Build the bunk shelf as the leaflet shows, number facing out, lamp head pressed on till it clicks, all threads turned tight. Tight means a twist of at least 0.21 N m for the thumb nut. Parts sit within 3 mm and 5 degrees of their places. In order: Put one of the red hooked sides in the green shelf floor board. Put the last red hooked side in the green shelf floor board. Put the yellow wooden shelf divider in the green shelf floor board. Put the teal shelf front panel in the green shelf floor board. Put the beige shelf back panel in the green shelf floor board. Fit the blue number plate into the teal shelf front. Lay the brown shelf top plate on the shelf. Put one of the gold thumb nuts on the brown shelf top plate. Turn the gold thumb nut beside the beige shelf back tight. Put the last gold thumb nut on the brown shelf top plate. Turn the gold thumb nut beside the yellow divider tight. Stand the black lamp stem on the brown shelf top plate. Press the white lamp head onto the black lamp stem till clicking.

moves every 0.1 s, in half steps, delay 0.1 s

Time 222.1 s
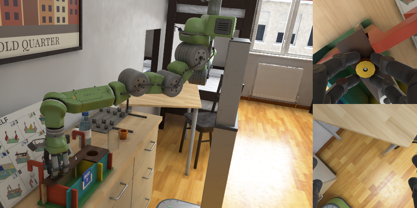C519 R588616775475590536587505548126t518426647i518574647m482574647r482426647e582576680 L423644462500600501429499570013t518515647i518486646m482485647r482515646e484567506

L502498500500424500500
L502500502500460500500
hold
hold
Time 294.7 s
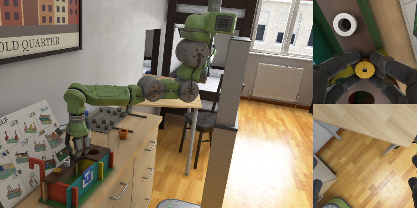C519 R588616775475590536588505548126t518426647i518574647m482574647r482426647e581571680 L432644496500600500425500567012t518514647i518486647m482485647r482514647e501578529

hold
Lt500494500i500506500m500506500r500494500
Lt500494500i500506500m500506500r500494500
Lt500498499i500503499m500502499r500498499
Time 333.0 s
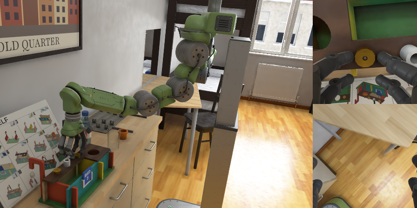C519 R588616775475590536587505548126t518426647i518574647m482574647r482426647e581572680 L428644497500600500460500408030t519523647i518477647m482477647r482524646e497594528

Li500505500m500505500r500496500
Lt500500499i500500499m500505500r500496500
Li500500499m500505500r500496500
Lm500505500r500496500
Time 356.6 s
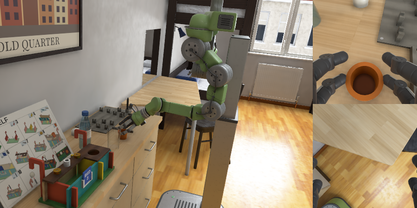C519 R595616802475590536587505548126t518426647i518574647m482574647r482426647e588570707 L465659600423564505506500600046t519531647i518469646m482466647r482534647e579606560

L486474499m500508499r500492499
L462462504502504498500
L428464508504508496500m500509499r500491498
L403468509504510492500
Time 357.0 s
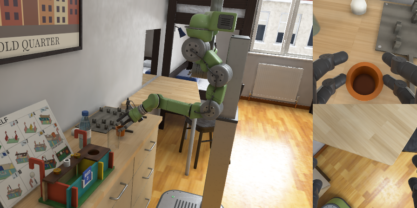C519 R595616802475590536587505548126t518426647i518574647m482574647r482426647e588570706 L457652601425566509510498599046t519531647i518469646m482466647r482534647e574607566

L397468511504510492500m500510499r500490498
L397466511504510492500r500490498
L397466509506510492500r500489498
L400462507504510492500m500511498
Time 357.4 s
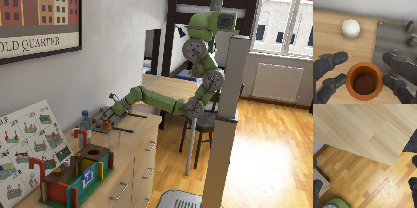C519 R595617803475590536587505548126t518426647i518574647m482574647r482426647e588570706 L438647604429569515516495599046t519531647i518469646m482466647r482533647e559609573

L402458505504510492500m500512498
Re500498500 L404452497504512492500r500488498e387486517
L408446490504512492500m500513497
L423436474504510492500r500487498
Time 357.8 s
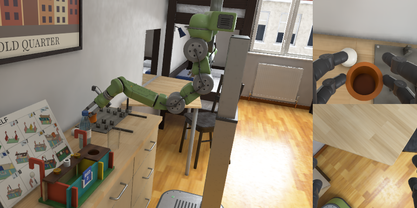C519 R594616803475590536587505548126t518426647i518574647m482574647r482426647e588570706 L414636605436573524525490596046t519531647i518469646m482466647r482533647e529606579

L442424459504510492500m500513497
L471418445502510492500m500513497r500486497
L505420432502510492500m500514497
L536430428502510492500r500485497
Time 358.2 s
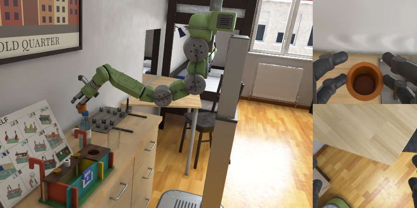C519 R594616803475590536587505548126t518426647i518574647m482574647r482426647e589570706 L406622596442576530531487594046t519531647i518469646m482467647r482534647e517599577

L556440429502510492500r500484497
L567450431502510492500m500515497
L575458434502510492500
L581464438502510490500r500483496
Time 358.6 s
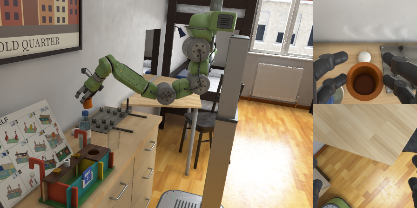C519 R595616802475590536587505548126t518426647i518574647m482574647r482426647e589570706 L421609580448578536538483591046t519531647i518469646m482467647r482534647e521593570

L583468440502510490500
L585470440502510490500m500516496r500482496e531482483
L587474438503512488500r500482496
L581494442502510490500r500481496
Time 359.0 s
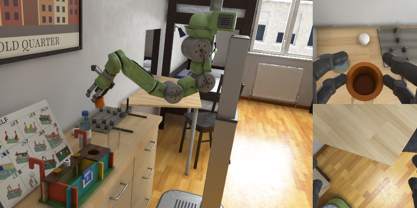C519 R594616802475590536587505548126t518426647i518574647m482574647r482426647e588570706 L438602567456580541544479588046t519531647i518469646m482467647r482533647e528589567

L570526451502508490500m500517496
L550546466502506492500r500481495
L525552483m500518496r500480495
L508540494
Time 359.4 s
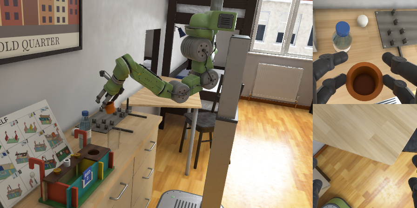C519 R595616802475590536587505548126t518426647i518574647m482574647r482426647e588570706 L449609560461581544547476585046t519531647i518469646m482467647r482533647e534590567

L502520500r500480495
Lm500519496r500479495
hold
hold
Lm500520495r500478494
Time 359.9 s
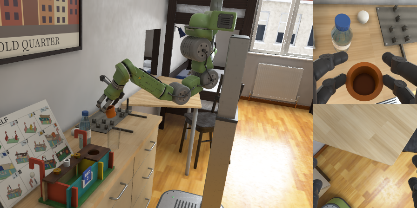C519 R595616802475590536587505548126t518426647i518574647m482574647r482426647e588570706 L449612560462582544546476585046t519531647i518469646m482467647r482533647e535591567

hold
B500509500
Lm500521495r500478494 B500523500
Lr500477494 B500538500
Lm500522495 B500547500
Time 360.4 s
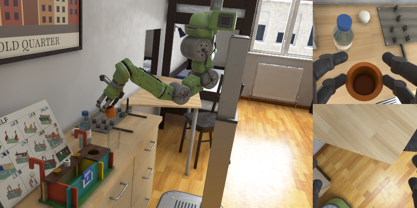C519 R594618800475590536587506548126t518426647i518574647m482574647r482426647e587570702 L449611558462582543546477586046t519531647i518469646m482467647r482533647e534591563

B501550500
Lr500476494 B501544500
Lm500523494 B500532500
B500515500
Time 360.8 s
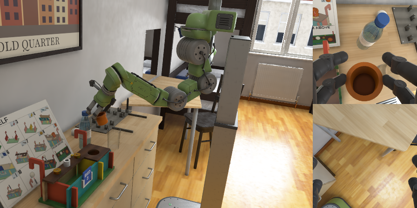C519 R586615775475589537587504548126t518426647i518574647m482574647r482426647e581570680 L441613533462581544546475585046t519531647i518469646m482467647r482533647e527591541

Lr500476493
Lm500524494r500475493
hold
L498502490500500500500
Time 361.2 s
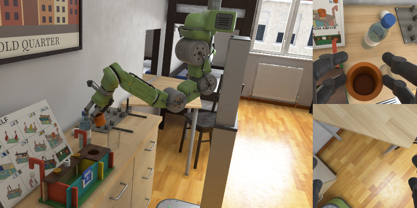C519 R587617777475590536587505548126t518426647i518574647m482574647r482426647e581570680 L442611535462582543546477585046t519531647i518469646m482467647r482533647e527591541

Lm500525493
Lr500474493
hold
Lm500526493
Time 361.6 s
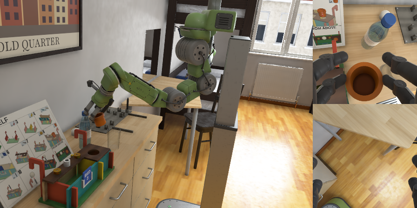C519 R586616775475590537587505548126t518426647i518574647m482574647r482426647e581570680 L441612533462582544546476585046t519531647i518469646m482467647r482533647e527591541

hold
Lr500473492
Lm500527493
hold
